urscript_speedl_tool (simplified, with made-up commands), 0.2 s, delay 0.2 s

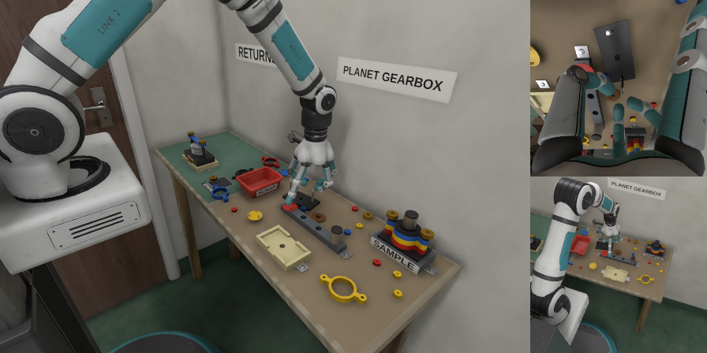R 123 440 695, 0 100 -1, 93 0 -35, 26, tips 0 -21 132, 111 -36 131, 12 17 132, -12 17 132, -111 -36 131. Base. Camera 511, -1 50 86, 100 2 0

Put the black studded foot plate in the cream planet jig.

speedl(in_tool([0.014, 0.003, 0.105, 0.00, 0.00, 0.00]), a=5)
rq_move(213)
set_thumb([0.000, 0.000, 0.000])
set_index([0.000, 0.000, 0.000])
set_middle([0.000, 0.000, 0.000])
set_ring([0.000, 0.000, 0.000])
set_little([0.000, 0.000, 0.000])
set_base([0.000, 0.000, 0.00])
